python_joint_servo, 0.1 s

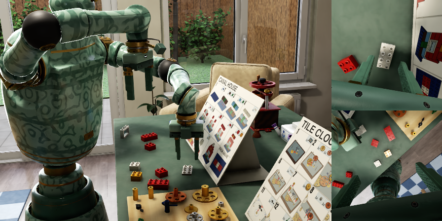R joints 131 32 -101 107 -99 107 -142, 450 -119 300, 0 0 -100, 0 -100 0, 110. L joints 88 4 -89 66 109 -103 21, 553 -2 56, 0 2 -100, 96 29 0, 49. Torso joints 254. Base. Camera 986 -1122 560, -40 88 -27, 92 40 -4
right.servo_j([2.285, 0.565, -1.759, 1.870, -1.724, 1.869, -2.480])
right.gripper.move(0.110)
left.servo_j([1.532, 0.072, -1.556, 1.152, 1.909, -1.796, 0.369])
left.gripper.move(0.049)
torso.move(0.254)
base.move(0.000, 0.000, 0.000)

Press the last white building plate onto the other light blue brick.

left.servo_j([1.531, 0.073, -1.555, 1.150, 1.907, -1.795, 0.365])
